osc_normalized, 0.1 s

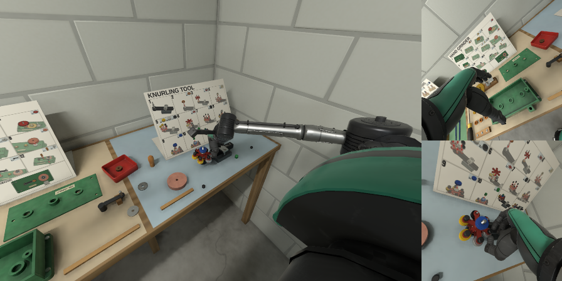R 482 -380 921, 0 0 -100, 89 -46 0, 7, tips 17 31 107, 18 62 108, 6 43 74, -10 40 66, -21 39 59. L 439 264 1102, 0 0 -100, -100 0 0, 96, tips 15 12 123, 21 -106 124, 4 -106 125, -13 -107 122, -28 -104 102. Base. Head -38 34. Camera 101 -54 1369, 61 -50 -61, -61 -79 4

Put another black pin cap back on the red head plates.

[-0.013, 0.013, 0.000, 0.003, -0.003, -0.120, 0.85, 0.000, 0.000, 0.000, 0.000, 0.000, 0.000, 0.000, 0.000, 0.000, 0.000, 0.000, 0.000, 0.000, 0.000, 0.000, 0.000, 0.000, 0.000, 0.000, 0.000, 0.000, -1.00, 0.000, 0.000, 0.000, 0.000, 0.000, 0.000, 0.000, 0.000, 0.000, 0.000, 0.000, 0.000, 0.000, 0.000, 0.000, 0.000, 0.000, 0.000, 0.000, 0.000]
